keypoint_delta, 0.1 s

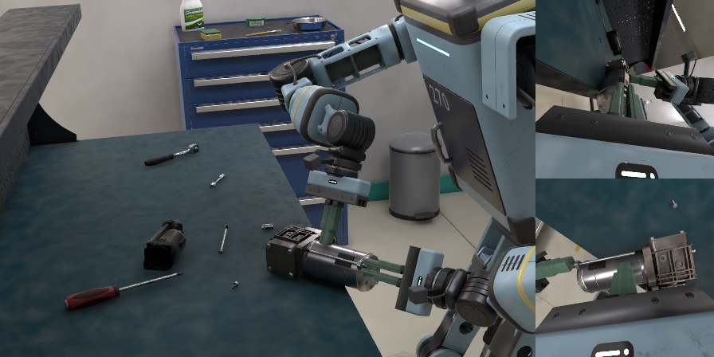R 79 612 1330, -27 90 -34, -81 -2 58, 0. L 150 631 1240, -80 -1 59, 29 -88 38, 7. Base. Camera 697, -2 34 94, 100 5 0

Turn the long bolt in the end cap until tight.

R499509499501502502501502502 L501498501502514502498490496 B500500500
